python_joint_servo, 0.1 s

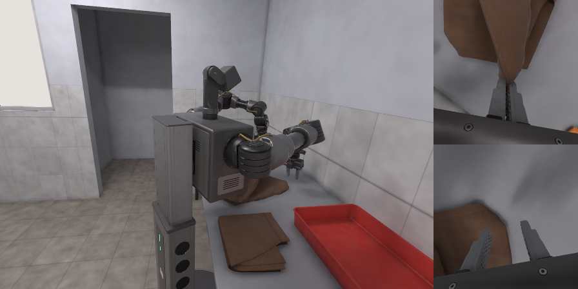R joints 97 -6 -114 61 -64 6 -33, 643 5 96, 23 4 -97, 22 -97 1, 45. L joints 111 30 -113 92 -68 13 -16, 600 228 194, 15 -10 -98, -17 98 -12, 4. Torso joints 714. Base. Camera -361 -717 638, 50 81 -30, 85 -52 4
right.servo_j([1.693, -0.107, -1.984, 1.066, -1.125, 0.110, -0.572])
right.gripper.move(0.045)
left.servo_j([1.942, 0.519, -1.972, 1.614, -1.186, 0.227, -0.287])
left.gripper.move(0.004)
torso.move(0.714)
base.move(0.000, 0.000, 0.000)

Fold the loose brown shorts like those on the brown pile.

right.servo_j([1.662, -0.195, -2.003, 0.926, -1.108, 0.122, -0.570])
left.servo_j([1.954, 0.596, -1.981, 1.639, -1.168, 0.255, -0.338])
left.gripper.move(0.003)
